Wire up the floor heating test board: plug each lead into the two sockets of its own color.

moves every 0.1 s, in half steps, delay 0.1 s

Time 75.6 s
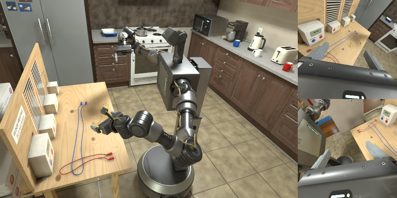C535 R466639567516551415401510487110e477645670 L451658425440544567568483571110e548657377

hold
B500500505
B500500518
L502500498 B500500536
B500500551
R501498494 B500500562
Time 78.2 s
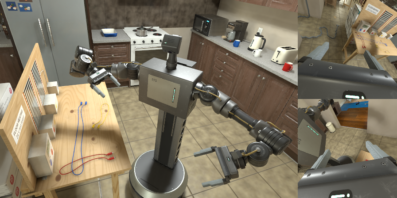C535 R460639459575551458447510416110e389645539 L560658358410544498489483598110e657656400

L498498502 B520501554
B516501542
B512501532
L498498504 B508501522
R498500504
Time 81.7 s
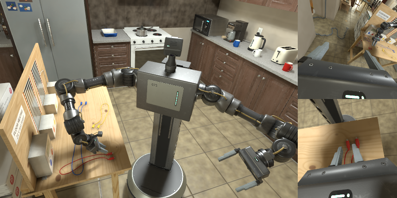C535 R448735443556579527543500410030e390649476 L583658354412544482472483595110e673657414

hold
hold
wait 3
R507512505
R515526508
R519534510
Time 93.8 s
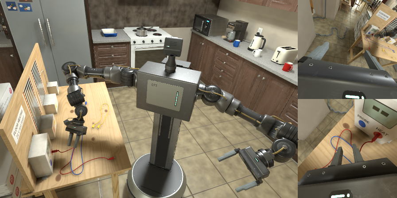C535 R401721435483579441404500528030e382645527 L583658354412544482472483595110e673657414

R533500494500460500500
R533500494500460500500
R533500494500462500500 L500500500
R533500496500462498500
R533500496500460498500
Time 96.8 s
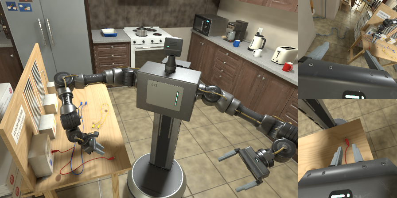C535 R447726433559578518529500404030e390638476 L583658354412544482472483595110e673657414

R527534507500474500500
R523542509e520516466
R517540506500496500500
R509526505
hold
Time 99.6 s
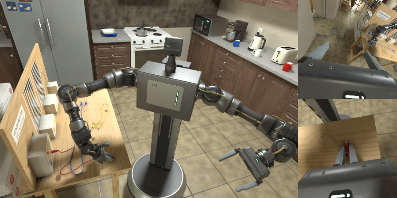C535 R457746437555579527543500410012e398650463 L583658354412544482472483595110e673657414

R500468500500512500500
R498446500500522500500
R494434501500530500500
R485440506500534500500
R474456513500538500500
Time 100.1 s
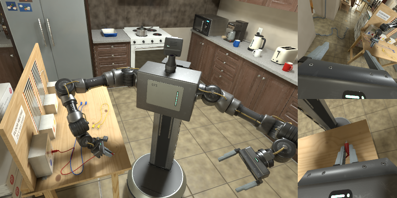C535 R456735437559579517527501404012e392645471 L583658354412544482472483595110e673657414

R467472520500540500500
R465476522500540500500
R463476522500540500500
R463476520498540500500
R463478520498538500500
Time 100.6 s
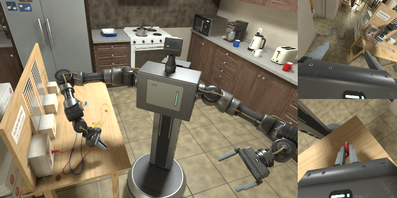C535 R447728442561579495491500400012e383643495 L583658354412544482472483595110e673657414

R463480522500538500500
R463478522500540498500
R463478522500540498500
R461478521500538500500
R461480519500538502500
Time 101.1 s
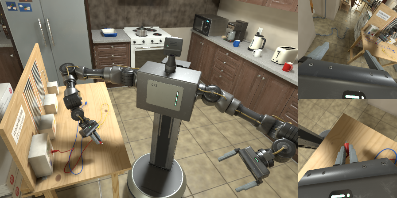C535 R437722447555579473456500410012e381644520 L583658354412544482472483595110e673657414

R461482519500540500500
R461484521500540500500
R459486523500540500500
R461488523500540500500
R459490521500540500500
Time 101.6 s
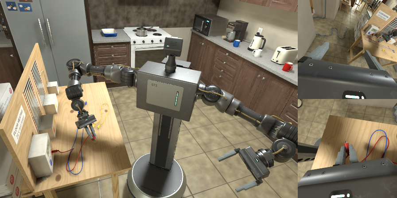C535 R427718453542579455427500431012e384645541 L583658354412544482472483595110e673657414

R459492521500540500500
R459494521500540500500e525514557
R461496523500540500500e526518555
R461498523500538502500e526518553
R461500523500540502500e524512547
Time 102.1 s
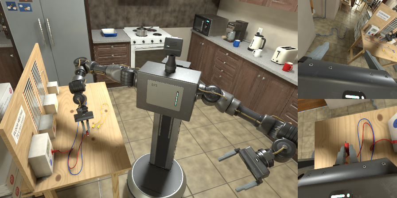C535 R416716459524579443408500462012e391648557 L583658354412544482472483595110e673657414

R459502523500540500500
R459504523500540500500
R459506525500540500500
R461508525500540500500
R461510525500540500500
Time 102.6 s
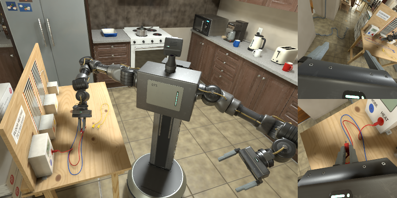C535 R406717465502579439400500497012e397650568 L583658354412544482472483595110e673657414

R461512525500540500500
R461514525500540500500e514510518
R461516525500540502500
R461518525500540502500
R462518528500538500500
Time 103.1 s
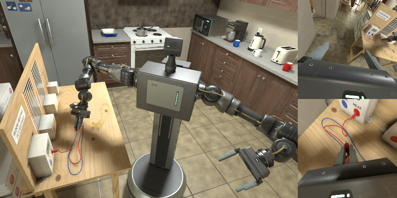C535 R395720472479579442406500533013e401651573 L583658354412544482472483595110e673657414

R460520527500540500500
R460520527502540500500
R462520528502540500500e491502491
R462518528500540500500e491500489
R462518528500540500500e488498484
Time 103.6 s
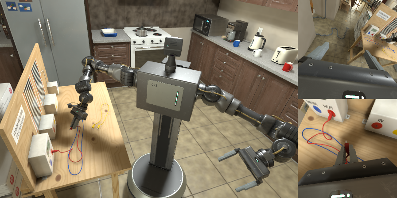C535 R385726479460579453423500564013e400651572 L583658354412544482472483595110e673657414

R464520530500540500500e483492478
R464518528500540502500
R464522530500540502500
R462518528500538500500
R463518526500536500500
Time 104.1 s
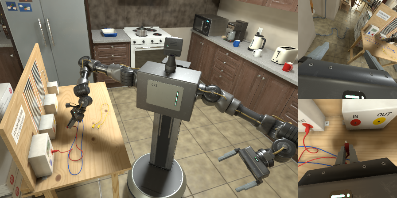C535 R376731487446578470451500587013e396649567 L583658354412544482472483595110e673657414

R458516517502528500500
R449516502502518500500
R449512490
R453510486500502500500
R467506490
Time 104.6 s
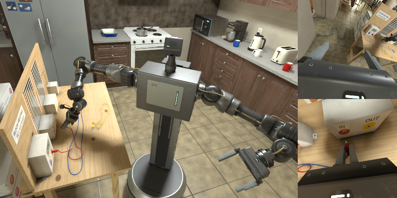C535 R363735488442579480467499595012e391648558 L583658354412544482472483595110e673657414

hold
R498498498
hold
hold
hold
hold
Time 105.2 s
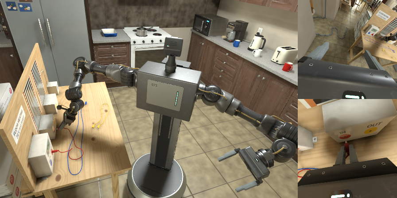C535 R361735487441579480467499595012e391647557 L583658354412544482472483595110e673657414

hold
R492500497
R485502494
R483502492
R483502494
R481500494
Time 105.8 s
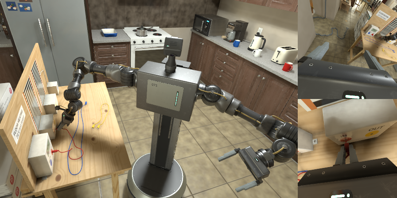C535 R358735486442579480467499595012e390647556 L583658354412544482472483595110e673657414

R479498493
R477498493
R471498490
R473498491
hold
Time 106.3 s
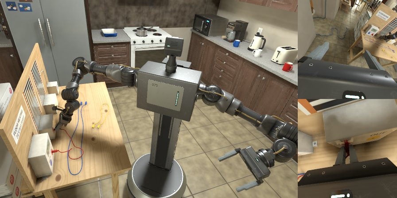C535 R355735485443580480467499594013e389647554 L584658354412544482472483595110e673657414

R484498496
R492498497
R498498500
R502498502
R504498502
hold
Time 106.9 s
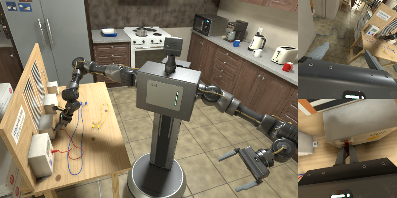C535 R355736485442579480467500594012e390647555 L583658354412544482472483595110e673657414

hold
R504498502500500500517
hold
hold
hold
R500500500
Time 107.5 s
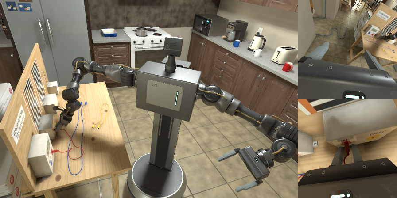C535 R355735485442579480467500594029e390647555 L583658354412544482472483595110e673657414

hold
R508490501500498500500e506510515
R521472507498492502500e519510539
R538450505496484503500
R554432503494476503500
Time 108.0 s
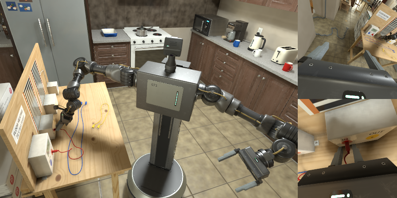C535 R357733485442578478465500594029e391648558 L583658354412544482472483595110e673657414

R553424474491470505500
R542434435491466505500
R530446403491464505500
R525454390493464505500e472500452
R525456390491464505500
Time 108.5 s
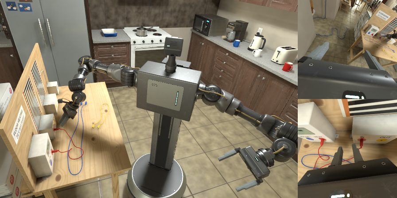C535 R369716474447574458441504581029e395648565 L583658354412544482472483595110e673657414

R531452391489464505500
R539454398489462505500
R546454403491462507500
R553456414491462507500
R562458423489462505500
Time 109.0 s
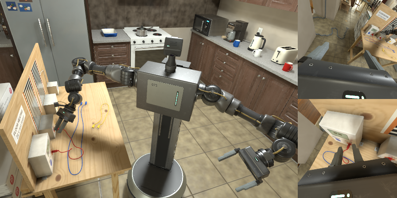C535 R377704447461567437418505557029e388646551 L583658354412544482472483595110e673657414

R569458432489462505500
R576458441489460507500
R579460447489460507500
R581462449491462505500
R580464451491464505500
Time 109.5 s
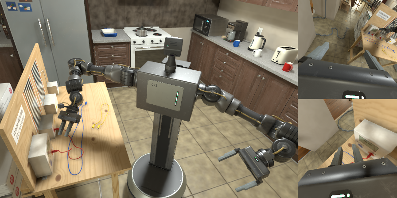C535 R396693429483559421403504524029e385644543 L583658354412544482472483595110e673657414

R578464453491464505500
R567468462491468505500
R550476472494476503500
R530486484496484502500
R511494493
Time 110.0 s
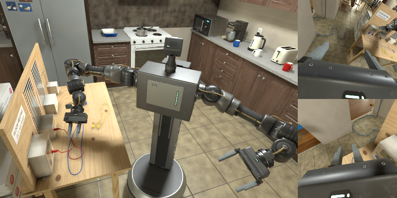C535 R414685418504554416400500495029e383642533 L583658354412544482472483595110e673657414

hold
hold
hold
B499500500
B495500505
B487500515
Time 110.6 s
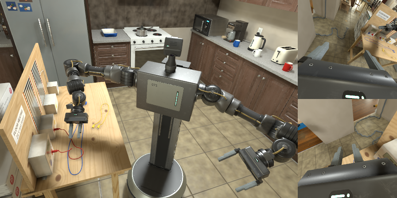C535 R415684418506553415400500492029e383641533 L583658354412544482472483595110e673657414

R502498504 B477499529
R505496505 L505496509 B468498545
L509496507 B459497557
B451496565
L503498504 B445495571
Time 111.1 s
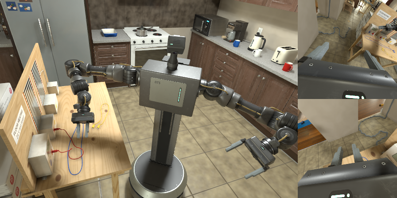C535 R428685419514553416401500484029e386641531 L600658370414544475464483592110e685657438

R500498504 B440494575
R500498502 L500498504 B434493578
B431493579
B430493579
B429492579
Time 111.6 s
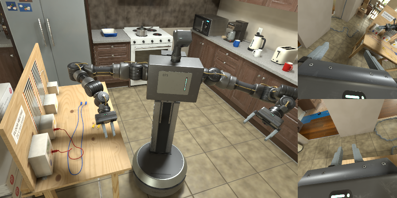C535 R465684424535553423409500458029e394641520 L644658423424544453441483579110e707656510

B430493576
L496498500 B432493571
B437494564
B441495561
R496502498 B448495552
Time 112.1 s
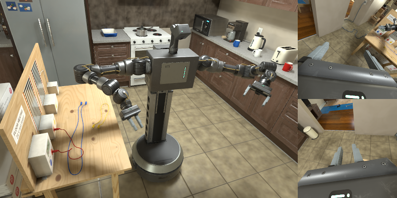C535 R501684441556553436425500434029e405641512 L673658492440544433421483559110e708656593

B454496546
L499502494 B462497537
B471497526
R498504496 B481498517
R498504496 L499502492 B491498505
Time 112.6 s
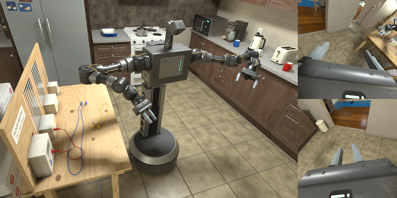C535 R519684457566553447437499422029e413641511 L680658537453544423412483544110e697657643

B498498498
B501498496
L500500498 B501498494
B500498490
B500498484
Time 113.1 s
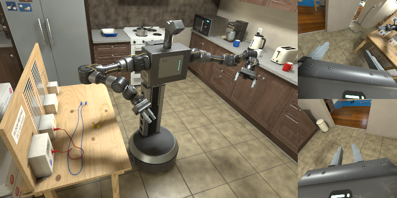C535 R517685458566553446437500422029e411641514 L678658536453544424412483545110e697657643

B500498479
R496502498 L498500496 B500498474
B499498470
B499498465
B500498461
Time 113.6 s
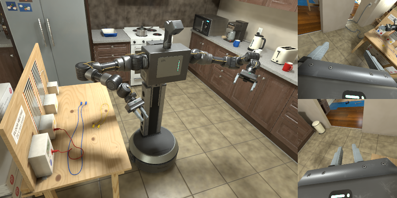C535 R504685461561553441431500428029e403642525 L671658525446544428416483552110e698657630

R498498502 B500498457
L498500498 B500498454
B499498450
B499498446
B499498443
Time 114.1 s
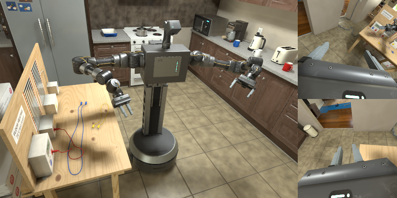C535 R479684468550553432420500440029e390642549 L654658504435544438426483565110e699657603

B500498438
L498500498 B500498436
B500498434
B499498432
B499498428
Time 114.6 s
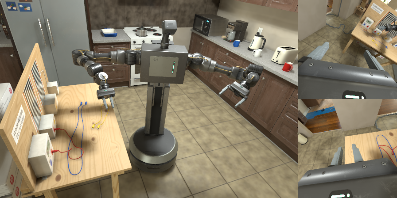C535 R447684486534553422408500460029e379642584 L626658480423544454443483580110e692657566

R500498504 B499498424
R498500502 B500498422
L498500500 B500498420
B499498419
B499498419
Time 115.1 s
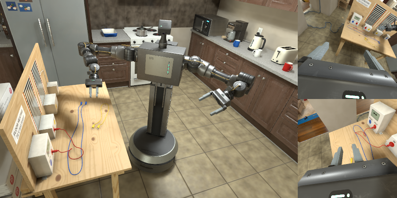C535 R414684517510553416401500488029e377642630 L584658460413544478468483593110e672657524

B499498416
R500498502500502500500 B500498415
R500500502 B499498413
B499498414
B499497412
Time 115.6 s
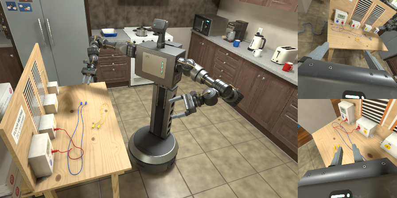C535 R390684560483553417402500520029e389642679 L534658453410544506498483599110e637657487

B499497411
B498497412
B498497411
B498497412
B497497413
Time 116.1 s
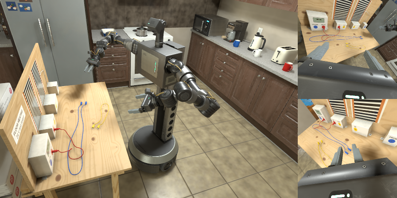C535 R380684611457553427414500551029e419642724 L481658463417544535531483594110e589657461

B497497413
B498496412
B498496414
B498496416
B498496419
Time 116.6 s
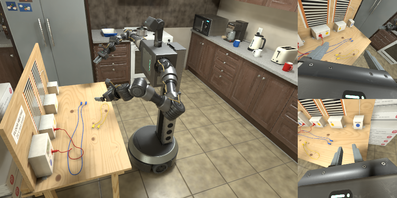C535 R387684661436553445435500576029e460642756 L436658489433544560559483579110e538657452

B498496420
B498496422
B499496423
R500500500 B500496426
R498500500 B500496429
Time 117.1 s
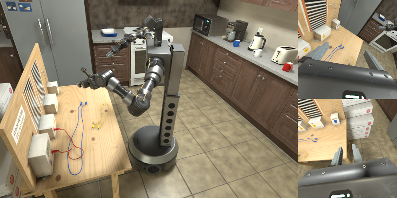C535 R408684703422553466460500592029e505642772 L404658524453544577580483558110e491657459

B499496433
B499496435
B500496437
B500496439
B500496445
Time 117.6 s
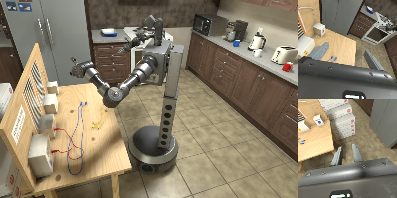C535 R434684732416553487484500599029e546642775 L386658560474544586592483536110e454657476

R498500498 L500500498 B501496449
B501496452
B500496457
B500496461
B501496463
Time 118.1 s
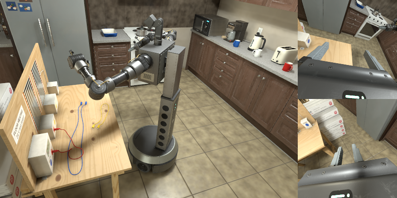C535 R458684750415553502503500600029e576642771 L378658589490544589597483519110e429657494

B501496468
B500496473
R498500500500498500500 L500500498 B499496477
B499496480
B499496484
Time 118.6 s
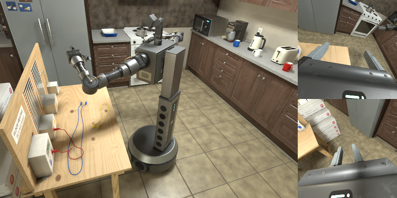C535 R474684758416553512514500599029e593642766 L376658608501544590598483507110e416657507

R498500500 L500500498 B499496488
B499496493
hold
hold
hold
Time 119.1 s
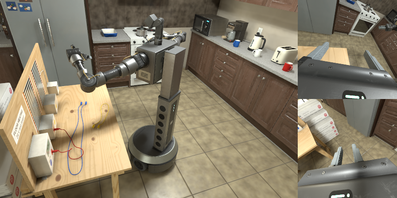C535 R479684761416553515517500598029e599642764 L376658614504544590599483503110e412657511

hold
hold
L499518488498498502460 B500500500
L497540473496496503460
L493564459493494505460
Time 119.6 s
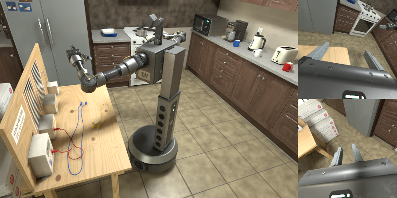C535 R479684761416553515517500598029e598642764 L376660612503545589599484505110e413656510

L492582447493494507500e559438433
L493592441491494509460e564396435
L493594439491492509460e550382456
L493594441491492507464
R500502502 L491594440493492507500
